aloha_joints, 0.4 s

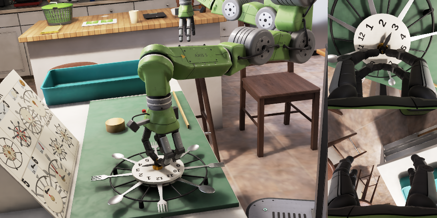R joints 32 19 70 28 108 162 -14, 516 -466 985, 0 0 -100, 0 100 0, 126, tips 18 -74 147, 18 74 147, -18 74 147, -18 -74 147. L joints 48 1 87 11 43 -123 132, 405 552 877, 1 0 -100, 73 -68 1, 10, tips 19 13 130, 18 -14 130, -18 -6 130, -18 6 130. Torso joints 666. Base. Camera 171 1389 1362, 24 -90 -37, -97 -23 -8
[0.835, 0.021, 1.512, 0.201, 0.749, -2.142, 2.299, 0.08, 0.019, 0.013, 0.130, 0.018, -0.014, 0.130, -0.018, -0.006, 0.130, -0.018, 0.006, 0.130, 0.552, 0.332, 1.230, 0.491, 1.881, 2.826, -0.242, 1.00, 0.018, -0.074, 0.147, 0.018, 0.074, 0.147, -0.018, 0.074, 0.147, -0.018, -0.074, 0.147, 0.666, 0.000, 0.000, 0.000]

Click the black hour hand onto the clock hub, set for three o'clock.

[0.835, 0.034, 1.517, 0.184, 0.762, -2.160, 2.305, 0.00, 0.019, 0.004, 0.125, 0.017, -0.001, 0.124, -0.018, 0.005, 0.123, -0.018, -0.006, 0.123, 0.552, 0.331, 1.232, 0.490, 1.880, 2.826, -0.243, 1.00, 0.018, -0.074, 0.147, 0.018, 0.074, 0.147, -0.018, 0.074, 0.147, -0.018, -0.074, 0.147, 0.666, 0.000, 0.000, 0.000]
